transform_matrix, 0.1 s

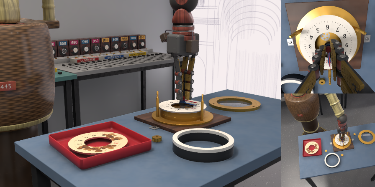R 455 486 86, 0 0 -100, -26 97 0, 11. Camera 1341 -67 334, -88 41 -23, 43 91 -1
matrix: -0.966 -0.257 0.002 0.455 -0.257 0.966 -0.001 0.486 -0.001 -0.001 -1.000 0.086; gripper: 0.011

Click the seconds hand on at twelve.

matrix: -0.966 -0.257 0.000 0.454 -0.257 0.966 -0.001 0.486 0.000 -0.001 -1.000 0.087; gripper: 0.026
